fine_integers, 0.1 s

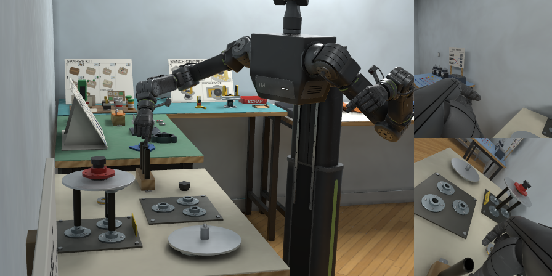R 486 -263 176, 0 0 -100, 65 76 0, 45, tips 13 -2 105, 13 74 105, 5 36 63, -8 34 55, -18 33 50. L 250 439 383, 64 -48 -60, -74 -60 -30, 61, tips 13 11 103, 13 -89 104, 5 -37 63, -8 -34 56, -18 -33 50. Base. Camera 1575 1510 649, -59 -78 -21, -80 60 2
48594,-26274,17579,-10801,-29482,31,4466,1268,-218,10451,1260,7407,10536,479,3610,6273,-817,3405,5521,-1819,3278,5021,24974,43890,38294,23628,-13374,13355,6082,1270,1062,10321,1259,-8882,10382,479,-3676,6271,-841,-3373,5585,-1834,-3273,5028,0,0,0

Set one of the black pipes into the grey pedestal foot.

48562,-26290,17031,-10809,-29496,19,3570,1271,341,10477,1260,6675,10540,477,3609,6265,-818,3362,5543,-1804,3249,5064,24973,43897,38292,23626,-13372,13369,6130,1260,1028,10332,1298,-8901,10422,478,-3675,6260,-897,-3390,5584,-1812,-3248,5067,-13,3,7
